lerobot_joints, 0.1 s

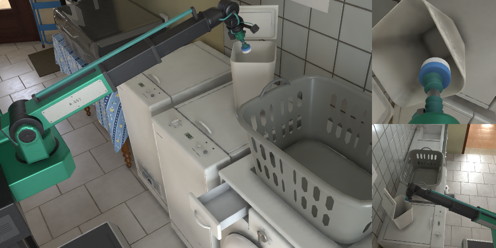R joints 10 105 174 197 0 -83 53, 931 -155 1204, 37 -7 -93, -83 -47 -30, 0. Torso joints 662. Camera 5 -1280 1949, 38 70 -61, 84 -54 -10
{"j1.pos": 9.9, "j2.pos": 105.0, "j3.pos": 174.0, "j4.pos": 197.4, "j5.pos": -0.2, "j6.pos": -83.0, "j7.pos": 52.6, "grip.pos": 0, "t1.pos": 662.0}

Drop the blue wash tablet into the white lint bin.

{"j1.pos": 8.5, "j2.pos": 102.8, "j3.pos": 188.0, "j4.pos": 211.1, "j5.pos": 0.0, "j6.pos": -80.3, "j7.pos": 52.4, "grip.pos": 0, "t1.pos": 662.0}
